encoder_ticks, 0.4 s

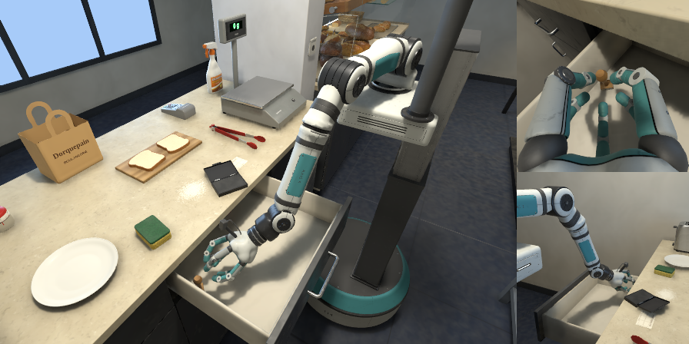R joints -78 82 71 -140 34 -38, 302 734 93, 50 67 -54, -6 -60 -80, 46, tips 0 -31 147, 29 -9 146, 18 25 146, -18 25 146, -30 -10 147. Torso joints 818. Camera -75 1079 847, 42 -66 -62, -85 -53 0
1156,2978,2857,452,2437,1613,46,0,-31,147,29,-9,146,18,25,146,-18,25,146,-30,-10,147,818

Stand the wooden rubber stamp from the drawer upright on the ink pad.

1162,3005,2808,466,2418,1591,42,0,-28,146,26,-8,145,16,22,145,-16,22,145,-26,-8,146,818
